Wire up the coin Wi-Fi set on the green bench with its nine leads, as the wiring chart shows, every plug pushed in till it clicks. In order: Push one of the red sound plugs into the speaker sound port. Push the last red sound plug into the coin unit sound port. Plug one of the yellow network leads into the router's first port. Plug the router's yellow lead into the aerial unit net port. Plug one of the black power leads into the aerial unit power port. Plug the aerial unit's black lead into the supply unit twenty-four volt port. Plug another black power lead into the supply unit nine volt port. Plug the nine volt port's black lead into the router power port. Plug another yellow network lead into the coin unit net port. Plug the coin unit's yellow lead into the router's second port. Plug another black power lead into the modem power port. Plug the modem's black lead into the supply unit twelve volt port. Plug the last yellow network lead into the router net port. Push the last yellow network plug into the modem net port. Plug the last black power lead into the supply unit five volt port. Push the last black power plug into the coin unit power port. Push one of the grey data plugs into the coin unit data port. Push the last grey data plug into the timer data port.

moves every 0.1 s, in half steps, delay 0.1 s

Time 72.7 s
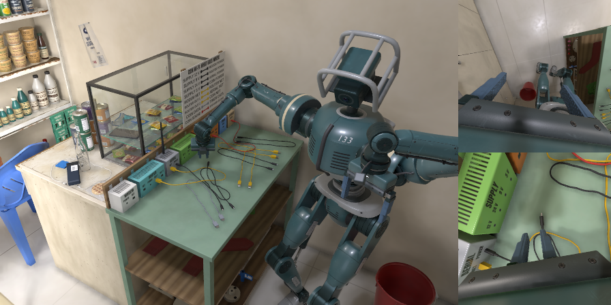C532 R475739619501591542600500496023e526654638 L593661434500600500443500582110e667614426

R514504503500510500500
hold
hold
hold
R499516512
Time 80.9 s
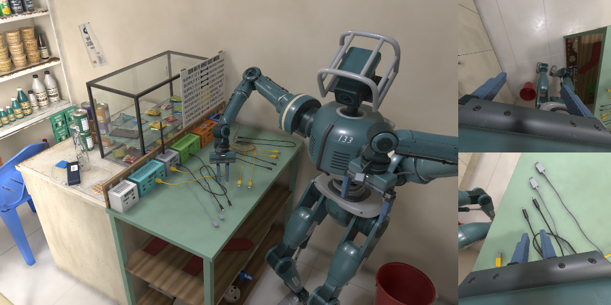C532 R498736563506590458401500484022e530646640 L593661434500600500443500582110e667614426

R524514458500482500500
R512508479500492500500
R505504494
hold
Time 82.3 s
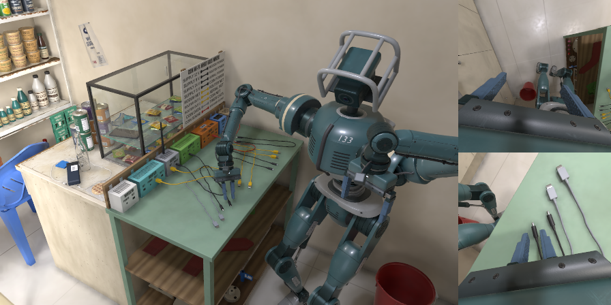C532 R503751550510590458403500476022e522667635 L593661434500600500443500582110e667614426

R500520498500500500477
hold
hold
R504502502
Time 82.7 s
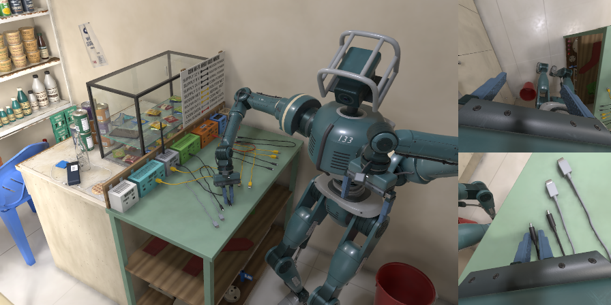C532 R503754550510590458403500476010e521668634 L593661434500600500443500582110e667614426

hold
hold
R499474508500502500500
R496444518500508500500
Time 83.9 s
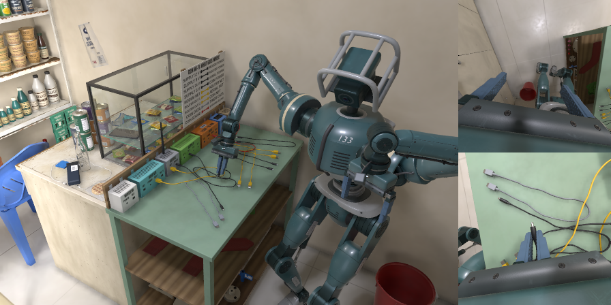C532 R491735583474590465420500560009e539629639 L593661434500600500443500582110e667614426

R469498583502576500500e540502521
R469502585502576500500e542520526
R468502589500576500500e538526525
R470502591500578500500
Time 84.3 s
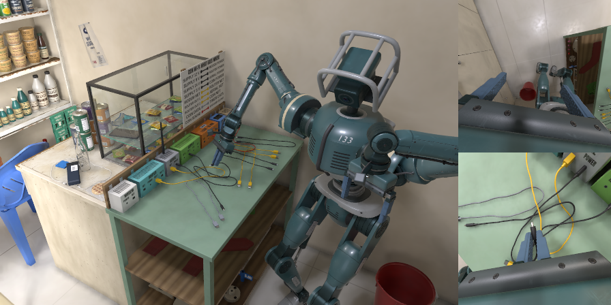C532 R485735602460590484464501593009e547632644 L593661434500600500443500582110e667615426

R468504593500578500500
R468508595500576500500
R465514603502576500500
R459520610502574500500
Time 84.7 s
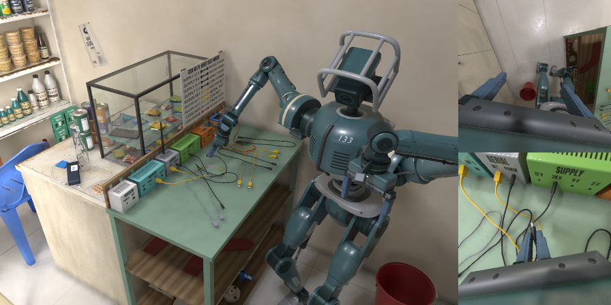C532 R479736620457590505514501599009e550635646 L593661434500600500443500582110e667614426

R452534596500558500500
R450546573500536500500
R454540546502516500500
R460524530
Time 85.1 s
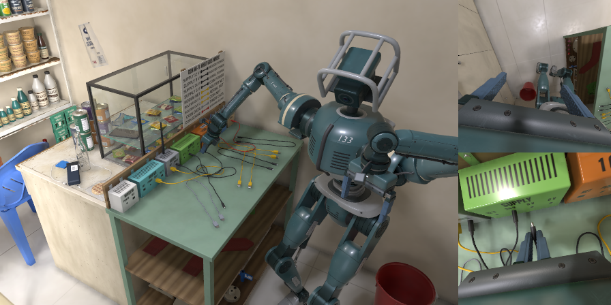C532 R468745640463590521549500587009e541644645 L592661434500600500443500582110e667614426

R475510516500500502500
R489504507
R496502500500500500500
hold
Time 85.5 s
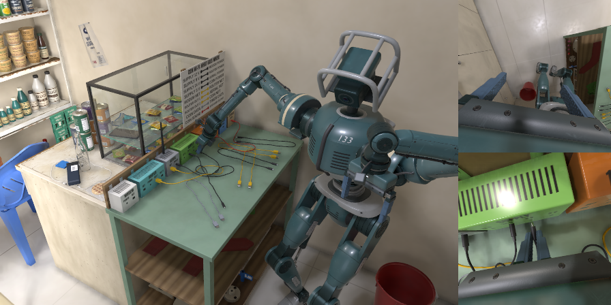C532 R465746642462590521550501587009e539646645 L593661434500600500443500582110e667614426

hold
hold
R500498500
R500498502498500496500
R498498502497500494500
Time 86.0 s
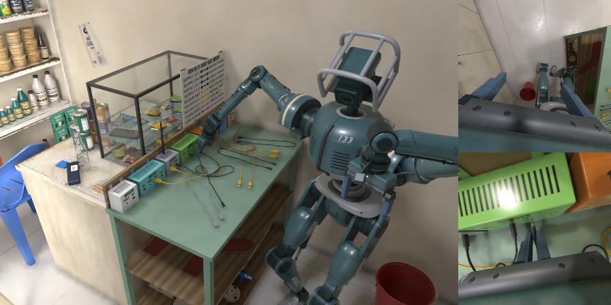C532 R464746642463591520550501587009e538646644 L593661434500600500443500582110e667614426

R494498503498500496500
R492500505
R490498505
R489498507502500502500
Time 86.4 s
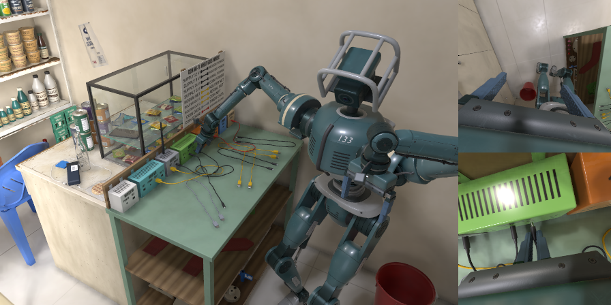C532 R463746643465592519550501587009e538646644 L593661434500600500443500582110e667614426

R487496507
R485494507502500504500
R481494510503500506500
R479492512
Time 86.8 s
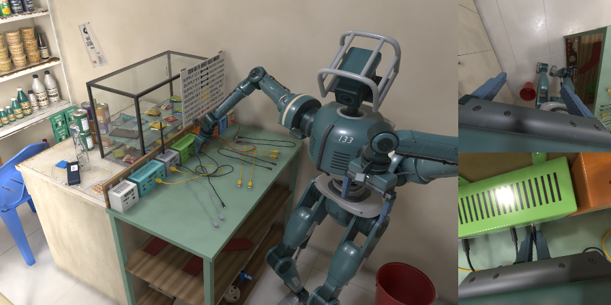C532 R462746643466592520550500587009e537647644 L593661434500600500443500582110e667614426

hold
hold
R481492510
R477492512
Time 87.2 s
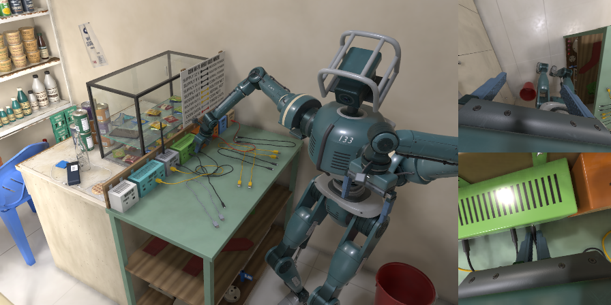C532 R462746643466592520550500587009e537647644 L593661434500600500443500582110e667614426

R473492514503500510500
R475492514
R498502500500500500500
hold
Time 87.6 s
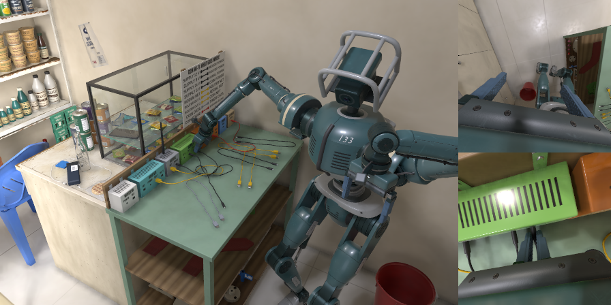C532 R461746644466592520550500587009e537647644 L593661434500600500443500582110e667614426

hold
hold
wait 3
R494500503
R488500505
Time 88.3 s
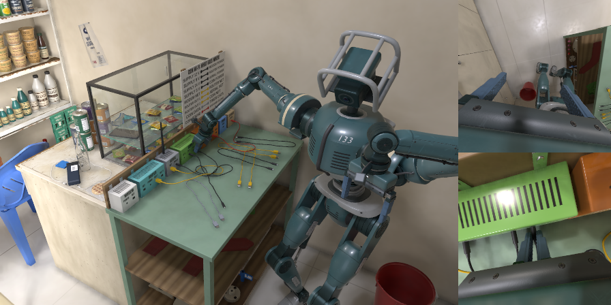C532 R461746644466592520550500587009e537647644 L593661434500600500443500582110e667614426

R487500507500500502500
R485500507
hold
hold
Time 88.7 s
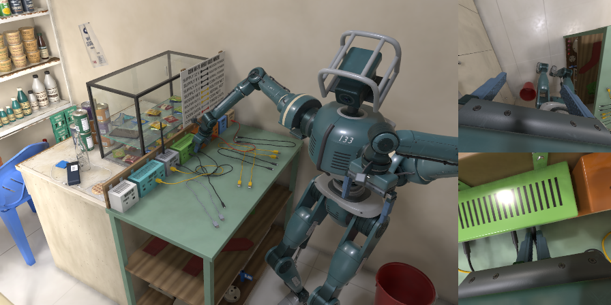C532 R461746644467592520550500587009e536648644 L593661434500600500443500582110e667614426

R492500505500500502500
R498502502500500500513
R498502500
hold
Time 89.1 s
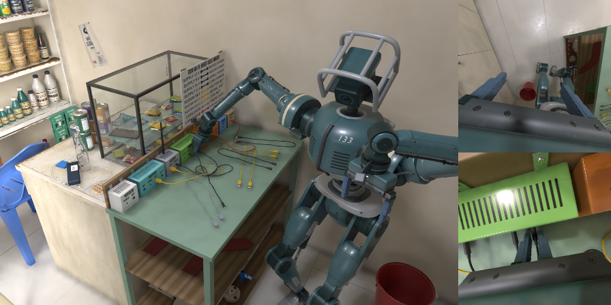C532 R461746644467592519550500587022e536648644 L592661434500600500443500582110e667614426

hold
R504496498
R511476489
R522456472500496500500
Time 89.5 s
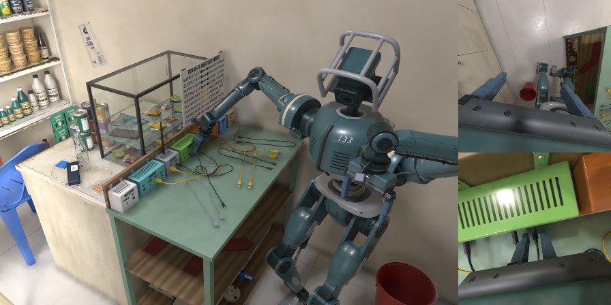C532 R462744643467592520550500587022e537646644 L592661434500600500443500582110e667614426

R533452443500478500500
R539458418500460500500
R538472406498442500500
R536486405498430500500
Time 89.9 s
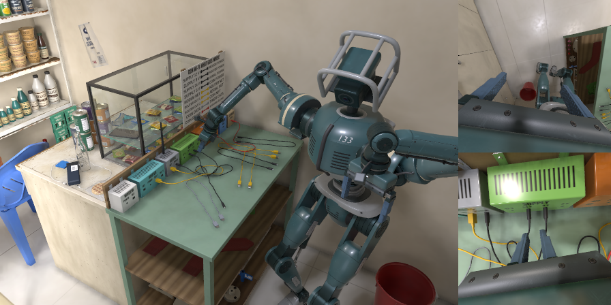C532 R470735627463592510525500597022e545639645 L593661434500600500443500582110e667614426

R532496411498426500500
R531500415498426502500
R529500419498426502500e502498500
R527500421498426500500e498504500
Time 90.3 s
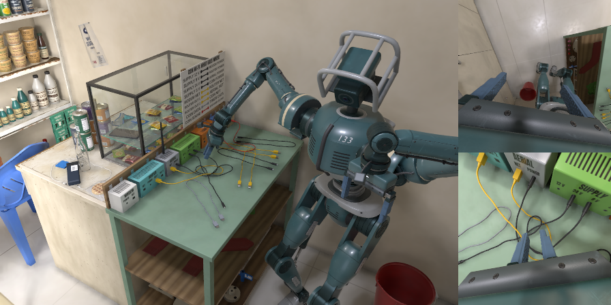C532 R476735609462592489471500596022e546636645 L593661434500600500443500582110e667614426

R526500424498426500500
R528500425498424500500
R528500425498424502500
R528500425498424502500
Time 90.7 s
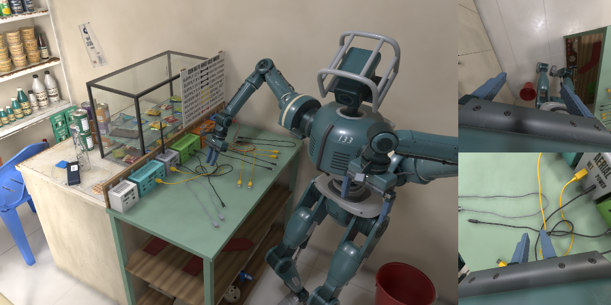C532 R482735592473591469425500566022e544639645 L593661434500600500443500582110e667614426

R528500425498426500500
R528500425498424500500
R527500421498424500500
R527502417498426500500
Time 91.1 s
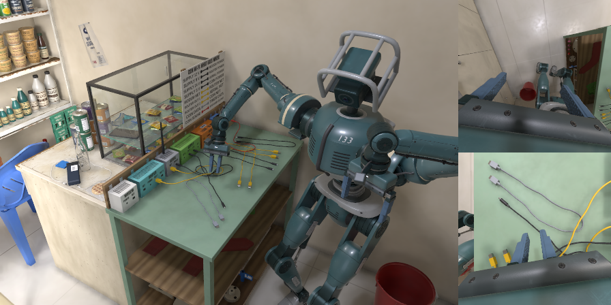C532 R487735578490591459403500523022e540644645 L593661434500600500443500582110e667614426

R529508413498430500500
R528514411498434500500
R523518422498452500500
R517520442500474500500
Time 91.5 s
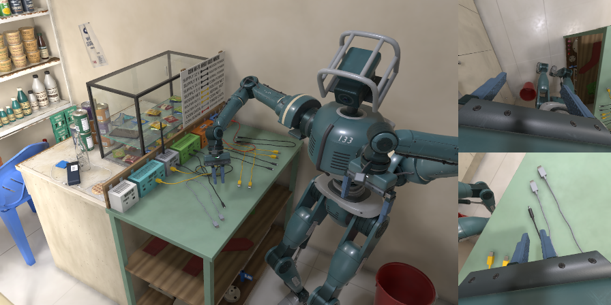C532 R493737559512590459404500473022e528656639 L593661434500600500443500582110e667614426

R509514467500488500500
R505508486
hold
hold
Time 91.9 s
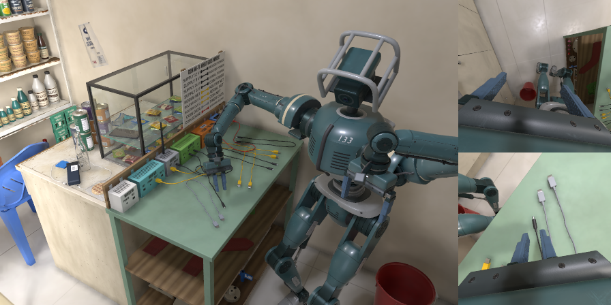C532 R495739553515590460406500465022e522663635 L593661434500600500443500582110e667614426

hold
R503516490500502502500
R508532479500504502500
R512544475500504500500
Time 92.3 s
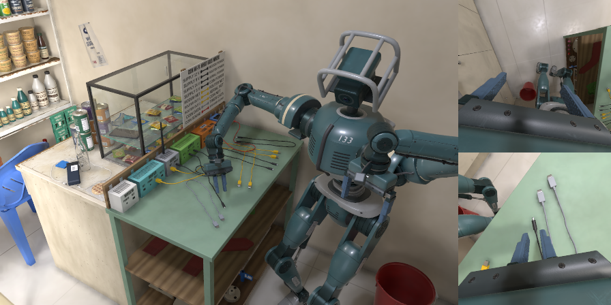C532 R495742551514591460406500466022e521663635 L593661434500600500443500582110e667614426

R508546481500506500500
R505544488
R503538494
R500526496
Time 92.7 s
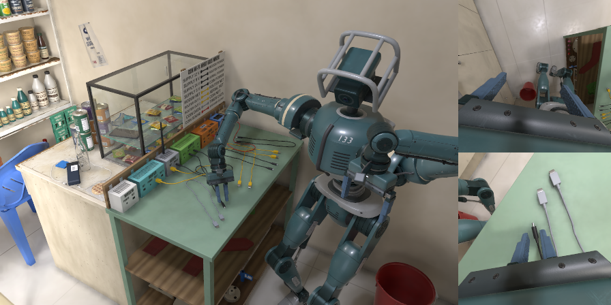C532 R497751548513591460405500469022e518669631 L593661434500600500443500582110e667615426

R500518498498500500477
R500510500
hold
hold
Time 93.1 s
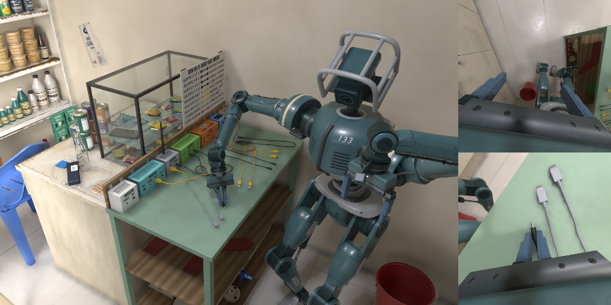C532 R497754547513590459405499469009e518671631 L593661434500600500443500582110e667614426

hold
hold
R496474502502502500500
R486444503502508500500
R464428505500532500500
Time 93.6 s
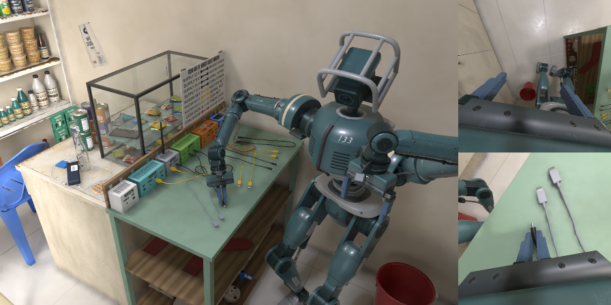C532 R496751548512590459404500470009e518670631 L592661434500600500443500582110e667615426

R444430507500558500500
R428444508500572500500
R425464510500574500500
R425480512500576500500
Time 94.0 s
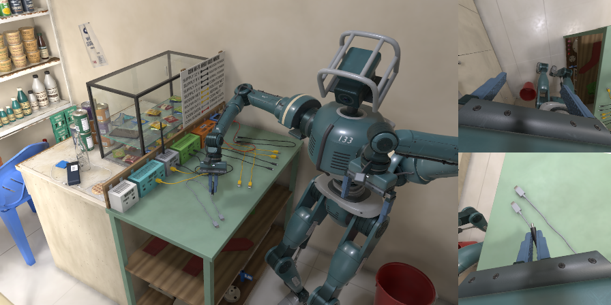C532 R484737549494590458401500513009e521664634 L593661434500600500443500582110e667615426

R427488512500576502500
R429492512500576502500
R433496514498576500500
R433498516498576500500e478512480
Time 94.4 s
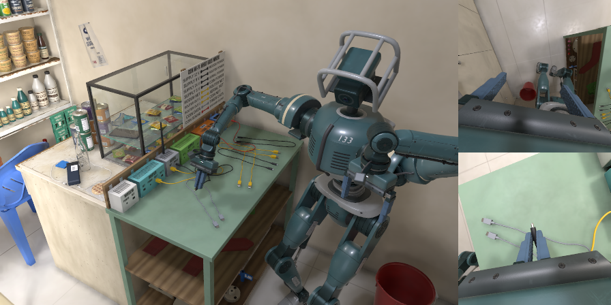C532 R468735552473590467422500563009e520665633 L593661434500600500443500582110e667614426

R433500518500578500500e473520470
R433500516500578500500e471526466
R437504517500576500500e468530459
R433504520500576502500
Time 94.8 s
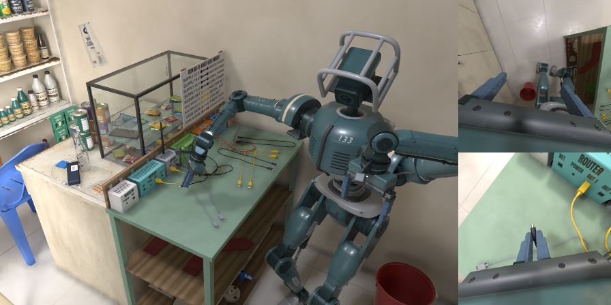C532 R454735556460590486469501595009e515669628 L593661434500600500443500582110e667614426

R431508520500578502500
R428514522500576500500
R424520523500574500500
R426534524500558502500
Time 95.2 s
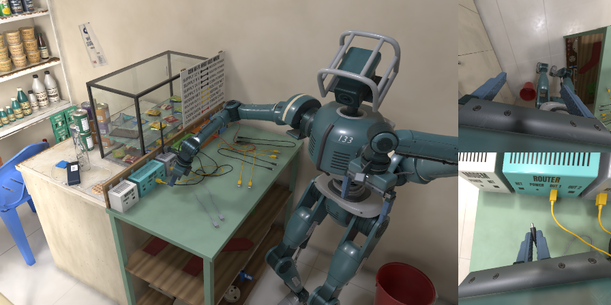C532 R437738561460591513532500595009e506678612 L593661434500600500443500582110e667614426

R430546524500540502500
R440540523500522500500
R457524518
R475510510
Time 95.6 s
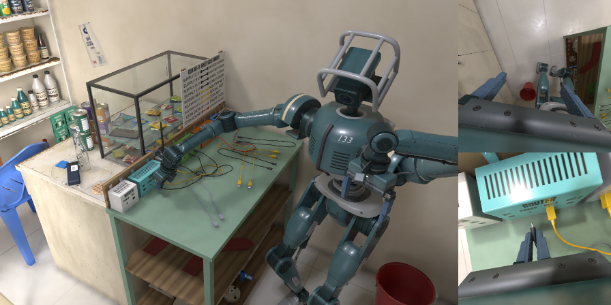C532 R425745566463591521550500587009e502682603 L592661434500600500443500582110e667614426

R488504505
hold
hold
hold
R498500502
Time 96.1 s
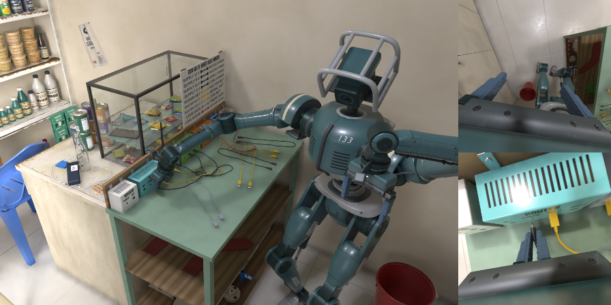C532 R423746567463590521549500587009e502683601 L593661434500600500443500582110e667614426

R495502506
R491502507
R491502507
R490500505
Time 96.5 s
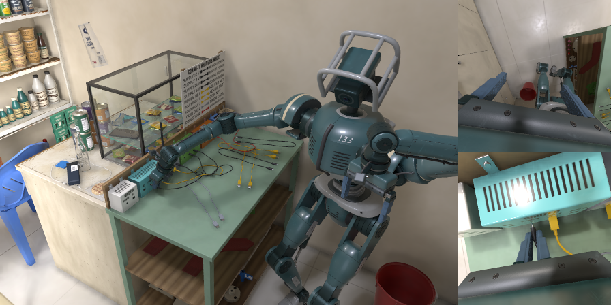C532 R422746568463590521549500587009e502683600 L593661434500600500443500582110e667614426

R490500505
R486500505500500502500
R485498507500500504500
R483498510
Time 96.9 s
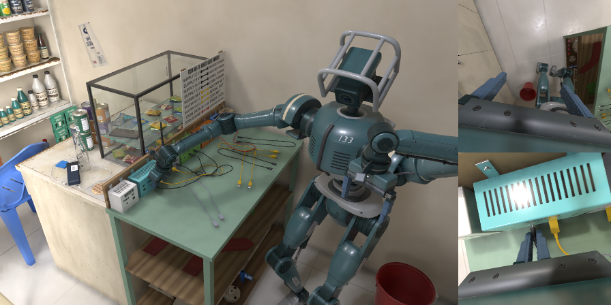C532 R420746569463591521550500587009e501683599 L593661434500600500443500582110e667614426

R481496510
R479496512503500506500
R475494514503500508500
R479494512503500508500e498492500
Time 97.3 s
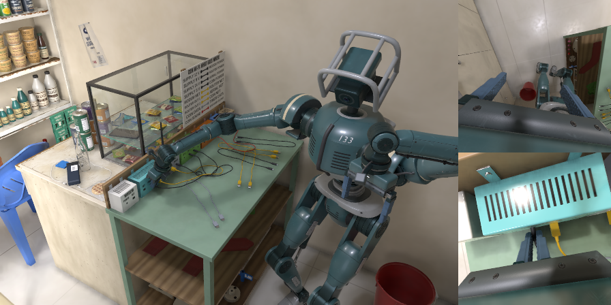C532 R419746570463591521550500587009e501683598 L593661434500600500443500582110e667614426

Re496490500
hold
hold
hold
R489496507500500504500
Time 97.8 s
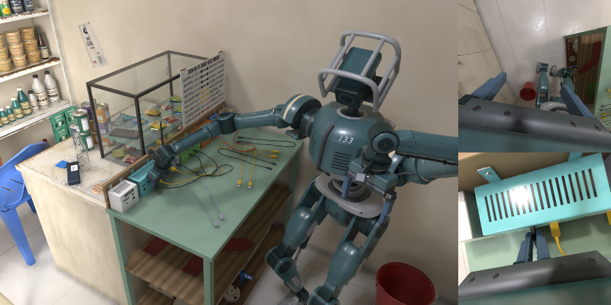C532 R419746570463591521550500587009e501682598 L593661434500600500443500582110e667614426

R498500502500500502514
R500500502500500502500
hold
hold
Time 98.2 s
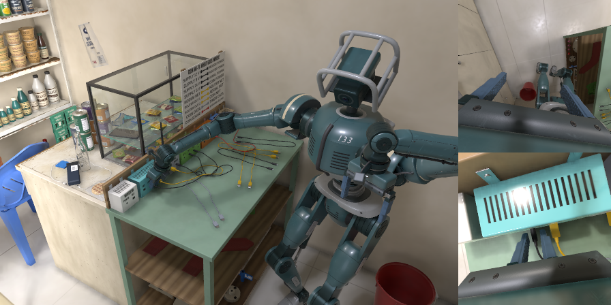C532 R419746570463591521550500587023e501682599 L592661434500600500443500582110e667614426

R502498500500500500504
R514480497
R532458497500498500500
R558448503500486500500
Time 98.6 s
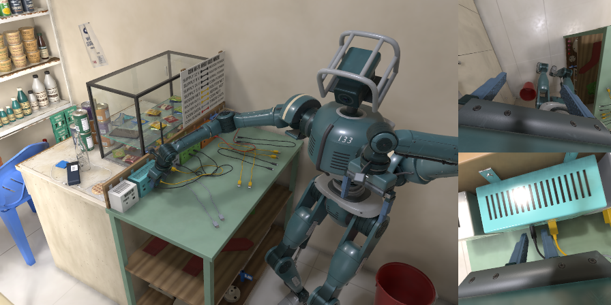C532 R422742569463591521549500587027e502680603 L592661434500600500443500582110e667614426

R583456509500472500500
R602470515500454500500
R612484518500438498500
R612494520502430498500
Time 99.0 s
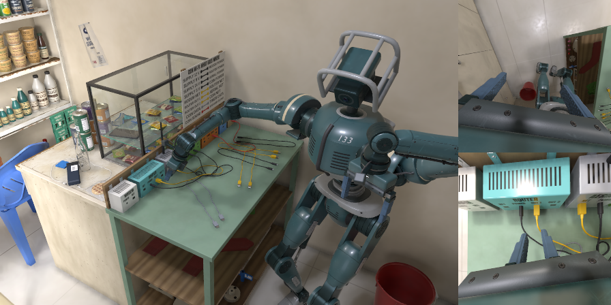C532 R439735571458590511526500597027e509674619 L592661434500600500443500582110e667614426

R606500521500428498500
R602502519500426498500
R598502520500428498500
R596502520500428498500
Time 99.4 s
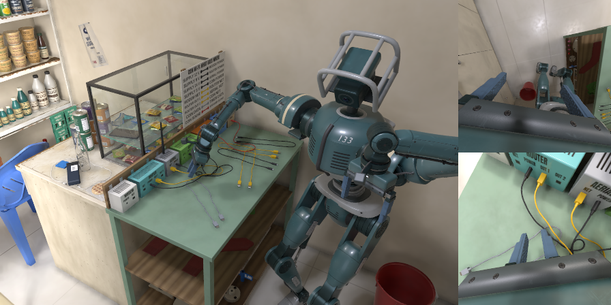C532 R464735576459590486467499594027e528656639 L593661434500600500443500582110e667614426

R594502522500428498500e567436534
R597502526500426498500
R599502528500426498500
R597502530500432498500
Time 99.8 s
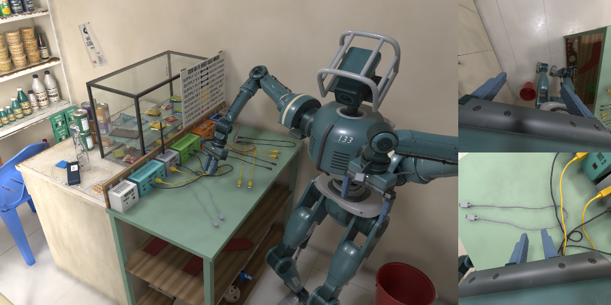C532 R485735581472591468423499564027e541642645 L593661434500600500443500582110e667614426

R593502532500438498500e557464511
R595506534500442500500e564482517
R599512534498446500500e566490516
R589518532498456498500
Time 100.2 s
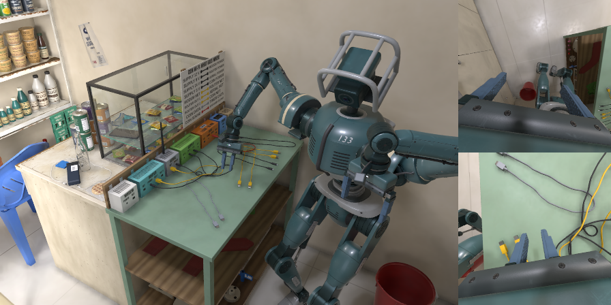C532 R505736588488591459404499527027e554636648 L593661434500600500443500582110e667614426

R568522526500472498500
R542518516500488500500
R521510508500494500500
R508504503
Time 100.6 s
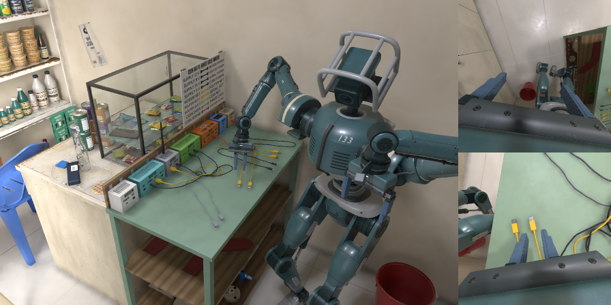C532 R516740592493590458401499514027e559636648 L593661434500600500443500582110e667614426

hold
hold
R498502498
R499516488502502500500
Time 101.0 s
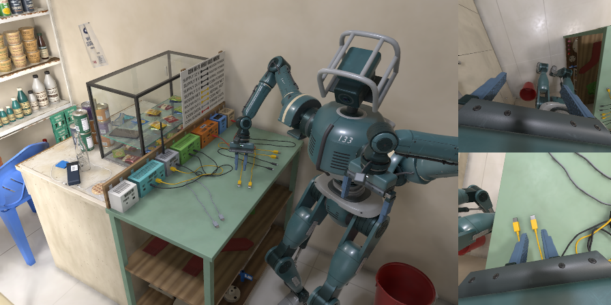C532 R516740592494590458401499513027e559636648 L593661434500600500443500582110e667614426

R498530478
R498542476500502500500
R498546480500502500500
R501542486
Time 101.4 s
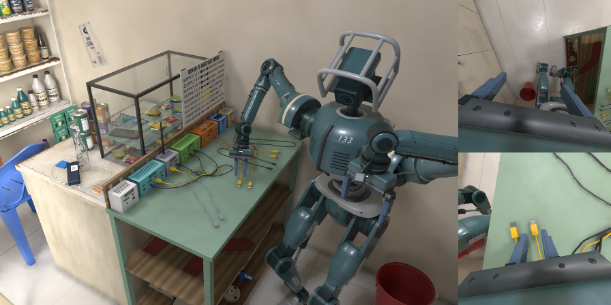C532 R516748588493591459401499515027e548640647 L593661434500600500443500582110e667614426

R499534492
R500526496
R500520500500500500473
hold
